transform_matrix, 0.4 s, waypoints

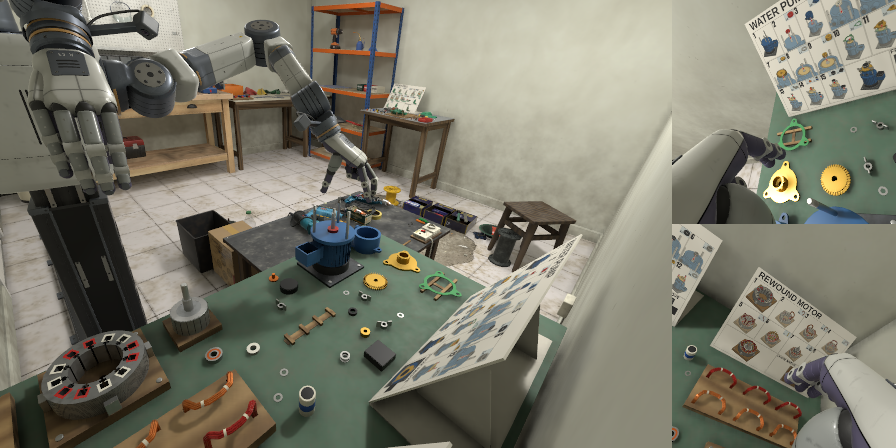R 434 115 390, 1 1 -100, 100 0 1, 96, tips 15 -12 123, 21 106 124, 4 106 125, -13 107 122, -28 104 102. L 380 562 247, 0 0 -100, -79 -62 0, 96, tips 15 11 124, 24 -105 125, 6 -105 125, -10 -40 66, -22 -39 60. Base. Camera 920 114 537, -69 54 -48, 59 81 6
right matrix: -0.002 1.000 0.009 0.434 1.000 0.002 0.005 0.115 0.005 0.009 -1.000 0.390; gripper: 0.096; thumb: 0.015 -0.012 0.123; index: 0.021 0.106 0.124; middle: 0.004 0.106 0.125; ring: -0.013 0.107 0.122; little: -0.028 0.104 0.102
left matrix: 0.619 -0.785 0.000 0.380 -0.785 -0.619 -0.004 0.562 0.004 0.003 -1.000 0.247; gripper: 0.096; thumb: 0.015 0.011 0.124; index: 0.024 -0.105 0.125; middle: 0.006 -0.105 0.125; ring: -0.010 -0.040 0.066; little: -0.022 -0.039 0.060
base: 0.000 0.000 0.000

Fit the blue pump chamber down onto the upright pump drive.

right matrix: -0.002 1.000 0.004 0.440 1.000 0.002 0.004 0.115 0.004 0.004 -1.000 0.388
left matrix: 0.619 -0.785 -0.002 0.385 -0.785 -0.619 -0.005 0.562 0.003 0.005 -1.000 0.244; index: 0.023 -0.104 0.125; ring: -0.010 -0.039 0.066; little: -0.021 -0.038 0.060
